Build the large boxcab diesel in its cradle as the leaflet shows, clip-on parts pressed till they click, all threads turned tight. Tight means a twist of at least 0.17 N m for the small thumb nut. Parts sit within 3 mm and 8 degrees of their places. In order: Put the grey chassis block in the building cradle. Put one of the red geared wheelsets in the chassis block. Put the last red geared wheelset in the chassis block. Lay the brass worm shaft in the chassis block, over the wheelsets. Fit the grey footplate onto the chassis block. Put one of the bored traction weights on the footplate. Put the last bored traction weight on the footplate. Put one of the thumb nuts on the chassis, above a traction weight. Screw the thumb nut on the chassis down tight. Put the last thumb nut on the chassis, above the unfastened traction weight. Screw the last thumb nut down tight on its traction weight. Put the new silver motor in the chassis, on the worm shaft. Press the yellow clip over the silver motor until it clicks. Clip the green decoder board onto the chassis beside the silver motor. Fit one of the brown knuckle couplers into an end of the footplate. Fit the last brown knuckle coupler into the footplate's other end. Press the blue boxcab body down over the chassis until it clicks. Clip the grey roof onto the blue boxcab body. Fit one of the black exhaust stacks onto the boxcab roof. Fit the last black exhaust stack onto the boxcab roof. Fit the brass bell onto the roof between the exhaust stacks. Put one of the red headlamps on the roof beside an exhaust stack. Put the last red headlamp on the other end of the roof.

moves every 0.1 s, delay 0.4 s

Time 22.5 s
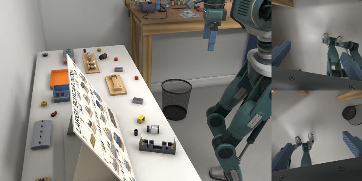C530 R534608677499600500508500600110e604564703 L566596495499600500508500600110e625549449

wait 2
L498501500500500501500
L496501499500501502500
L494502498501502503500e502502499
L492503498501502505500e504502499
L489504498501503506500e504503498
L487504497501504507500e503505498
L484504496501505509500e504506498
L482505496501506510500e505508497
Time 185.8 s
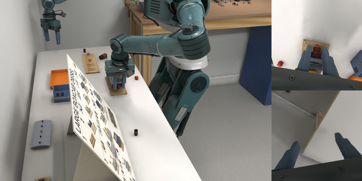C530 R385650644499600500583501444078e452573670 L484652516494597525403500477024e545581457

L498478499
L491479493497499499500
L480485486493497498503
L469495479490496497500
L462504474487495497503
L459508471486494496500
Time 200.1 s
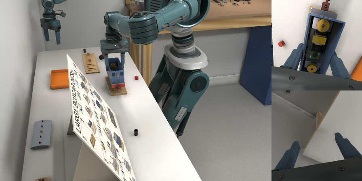C530 R385650644499600500583501444078e452573670 L479642539499600500403499478055e507575471

L500514500
L499517500
L500518500
L500517500
L500513500
L500508500
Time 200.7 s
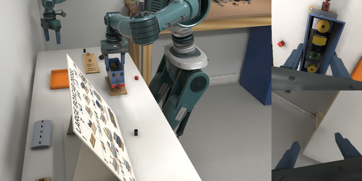C530 R385650644499600500583501444078e452573670 L479642539499600500403499477055e508576471

L500503500
L500499500
L500498500
hold
hold
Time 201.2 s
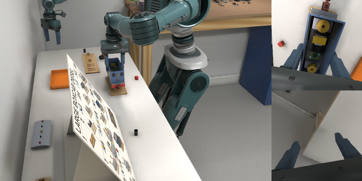C530 R385650644499600500583501444078e452573670 L479642539499600500403499477055e508576470

hold
L500498500500500500515
hold
L500498500
hold
hold
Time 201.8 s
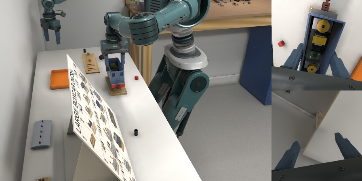C530 R385650644499600500583501444078e452573670 L479642539499600500403499477055e508576470

hold
R515486508500493500500 L499484498500503500500
R530471516500486500500 L497469494500509500483
R536465520500484500500 L492467485500523500500
R537466519500483499500 L487473475500537500469e517485491
R536466518500483499500 L483480469500543500500e519488490
